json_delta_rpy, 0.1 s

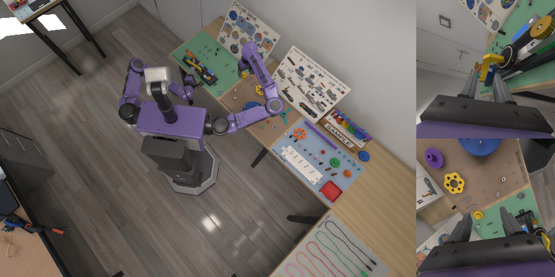R 488 -342 183, 0 0 -100, -54 84 0, 63. L 526 2 82, 99 -1 -16, -16 -20 -97, 36. Base. Camera -349 -288 1374, 30 8 -95, 16 -99 -4

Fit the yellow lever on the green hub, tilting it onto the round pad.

{"left": {"position": {"x": -13.7, "y": 0.4, "z": 7.9}, "rotation": {"roll": 0.0, "pitch": 0.1, "yaw": -0.1}}}
